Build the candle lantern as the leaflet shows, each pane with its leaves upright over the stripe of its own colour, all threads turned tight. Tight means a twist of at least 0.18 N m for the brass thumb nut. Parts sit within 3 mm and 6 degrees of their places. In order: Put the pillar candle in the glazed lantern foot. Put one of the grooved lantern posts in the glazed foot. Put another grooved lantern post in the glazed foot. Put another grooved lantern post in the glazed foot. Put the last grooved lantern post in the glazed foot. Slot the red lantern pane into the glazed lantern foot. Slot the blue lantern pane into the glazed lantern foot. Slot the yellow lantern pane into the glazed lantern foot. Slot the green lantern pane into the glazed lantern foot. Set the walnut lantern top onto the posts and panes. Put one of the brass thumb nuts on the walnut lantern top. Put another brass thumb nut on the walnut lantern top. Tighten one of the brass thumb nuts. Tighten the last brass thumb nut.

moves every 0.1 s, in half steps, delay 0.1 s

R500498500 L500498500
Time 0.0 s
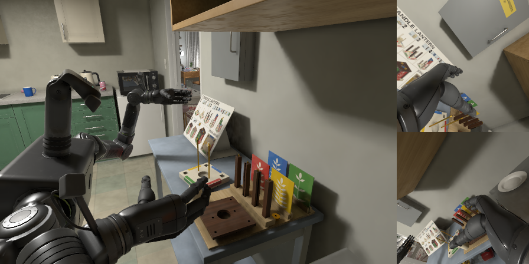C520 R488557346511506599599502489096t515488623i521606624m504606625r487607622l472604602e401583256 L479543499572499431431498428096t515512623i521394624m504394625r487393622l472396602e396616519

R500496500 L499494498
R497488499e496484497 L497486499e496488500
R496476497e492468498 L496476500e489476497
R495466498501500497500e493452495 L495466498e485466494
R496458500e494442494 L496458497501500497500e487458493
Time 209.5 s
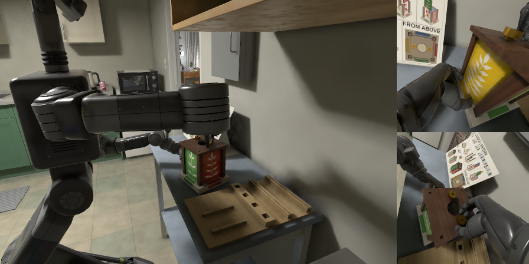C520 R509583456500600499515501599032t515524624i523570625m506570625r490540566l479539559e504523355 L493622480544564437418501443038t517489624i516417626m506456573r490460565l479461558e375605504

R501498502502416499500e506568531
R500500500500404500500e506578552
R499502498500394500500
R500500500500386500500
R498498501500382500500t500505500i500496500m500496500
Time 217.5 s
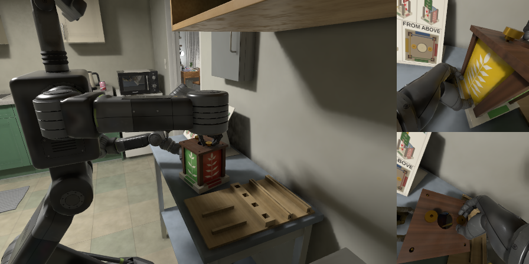C520 R510583456499600499595501530025t514527624i523567625m506566625r490542558l478540552e506529372 L493622480544564437418501443038t517490624i516417626m506456573r490460565l479461558e375605504

R500498500502392499500t500498500i500502500l501499504
R502498499500402500500r500497504l501499503e490494446
R502498499501410502500m500501500r500497504
R503498501503416501500r500498503l500500502
R503500501503420501500r500500502
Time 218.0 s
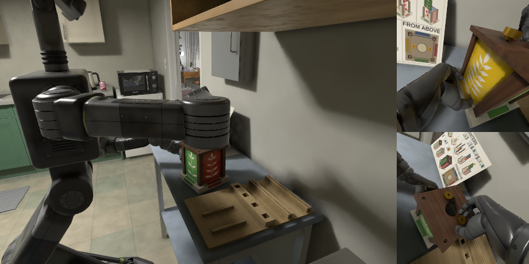C520 R509583456500600498534502594031t515524624i523570625m506570625r490539562l478539556e504529355 L493622480544564437418501443038t517490624i516417626m506456573r490460565l479461558e375605504

R501498502501420502500r500500502
R501498502500414500500l500500502e504546532
R500498500500402500500r500501501
R499502498500394500500r500501501
R500498500500386500500r500501501l501500501
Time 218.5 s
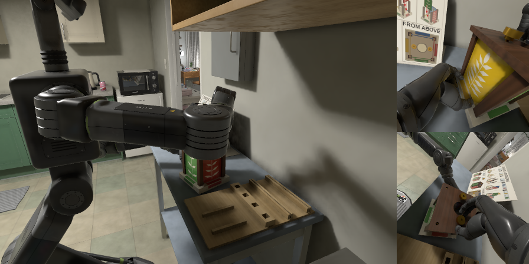C520 R510583456500600499461501592031t514524624i523570625m506570625r490539565l478539558e504536360 L493622480544564437418501443038t517489624i516417626m506456573r490460565l479461558e375605504

R498500501500382500500t501503500i500497500m500496500
R499498503500380500500i500496500m500495500
R500498500500388500500t500503500m500495500
R500496500497412499500t500503500i500496500m500496500
R499498498497454499500m500498500
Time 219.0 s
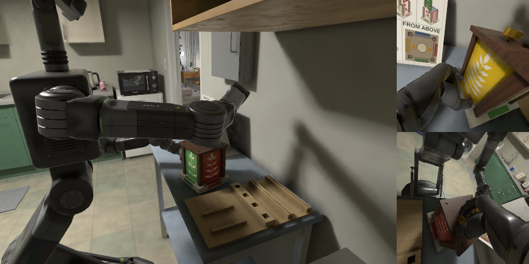C520 R510583456500600501401499517025t515526624i523567625m506565625r490540566l479539559e504538386 L494622480544564437418501443038t517490624i516417626m506456573r490460565l479461558e375605504

R501500497498522497500t500503500e505494481
R503500496498580497500t500502500i500501500m500499500
R502498495499610498500t501508498i500497499m500496498r500500498l500500498
R500498496500618500500t502514496i499493498m500493497r500500497e506508384
R499498498501620502500i499494498l501500497
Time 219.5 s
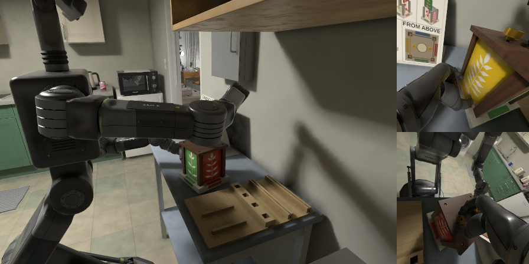C520 R510583456501600499409501540021t514528624i524564625m506563625r490540565l479539559e505539380 L494622480544564437418501443038t517490624i516417626m506456573r490460565l479461558e375605504

R499496498503616501500i499494499m500492498r500500497
R497496499503608501500r500500497l501500498e492480415
R497496499502598499500m500493498l500500498
R497498499502594499500t503511497i499495498r500500497l500500498
R497498499502590499500t503509498i499496499m499495498l500500498e495486475
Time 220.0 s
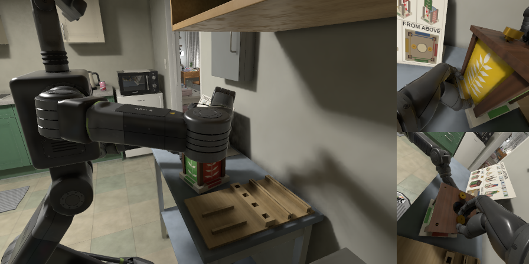C520 R510583456500600499473501596018t514529624i523563625m507562625r490540561l479540555e504536357 L494622480544564437418501443038t517490624i516417626m506456573r490460565l479461558e375605504

R497498499502590499500t502507498i500497499m499496498r500501497l500501498
R496498500500592500500t502507499i500497499l500501498
R497498502500596500500t502506499
R498498501500602500500r499501499l500501499
R498498501502612499500l500501499
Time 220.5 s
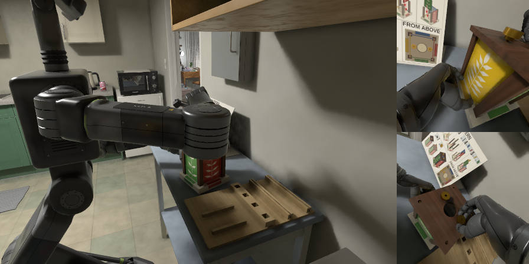C520 R510583456499600499557502582019t515529624i524564625m506563625r491541557l479541552e504534357 L494622480544564437418501443038t517490624i516417626m506456573r490460565l479461558e375605504

R499496503501618497500e508504601
R499496503499620498500r500502499
R499496503499604498500t501503499i500499499m500498499r500501500e498490602
R499498503499574498500t500501500i500501500m500501500r500499500e497474573
R498498501498542497500t500499500
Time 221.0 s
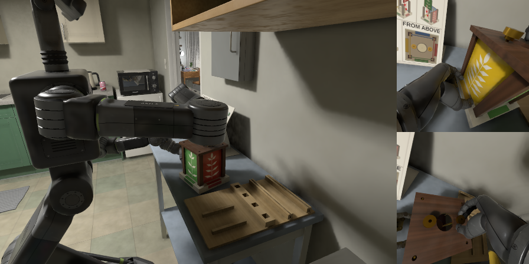C520 R510583456498600500600502499020t515529624i524564625m506563625r490542556l478542551e505535379 L493622480544564437418501443038t517490624i516417626m506456573r490460565l479461558e375605504

R500498500499518498500t500499500i500502500m500501500e498486522
Rt500498500i500503500m500502500
Rt500497500i500503500m500502500
Rt500496500i500503501m500503500
Ri500503500m500504500r500500503l500499501
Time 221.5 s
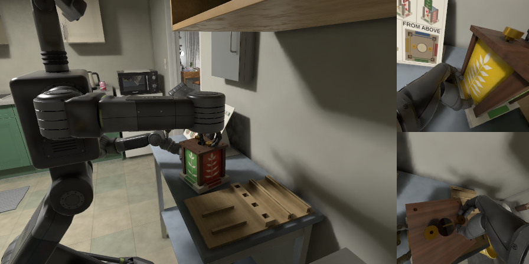C520 R510583456499600500598501480024t514527624i524566625m506566625r490541557l478542551e505532385 L493622480544564437418501443038t517490624i516417626m506456573r490460565l479461558e375605504

R500498500500492500500i500502500r500499504l501498505
R500498500500458500500r500500507l500499504e505480463
R501498497500422500500r500500505l500499503
R500498496502398499500r500500504l500500502e504480404
R500500496501386502500
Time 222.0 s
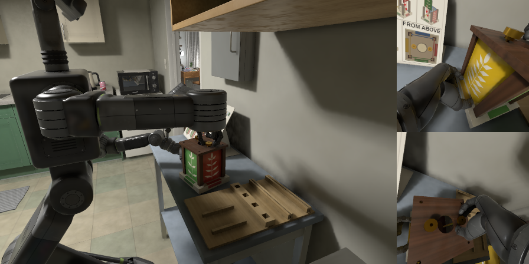C520 R510583456499600499600501507031t514523624i524570625m506570625r490540563l478540556e506529378 L494622480544564437418501443038t517490624i516417626m506456573r490460565l479461558e375605504

R501498497501386502500r500500502l500500502
R500496500503390501500e489496419
R500498500503400501500l500500502
R502498499502410499500
R502500499503418501500l501500501
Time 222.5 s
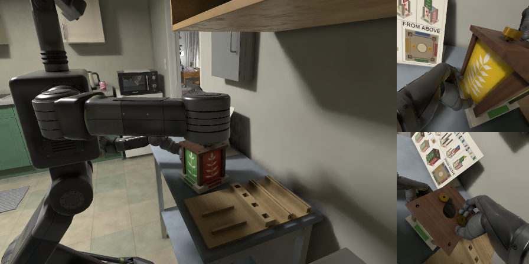C520 R509583456499600498552502586031t514523624i524570625m506570625r490540566l478540558e504527357 L493622480544564437418501443038t517489624i516417626m506456573r490460565l479461558e375605504

R500498500503420501500
R500498500503420501500
R501498502502416499500e504540523
R501500502500406500500e506556547
R500500500500396500500
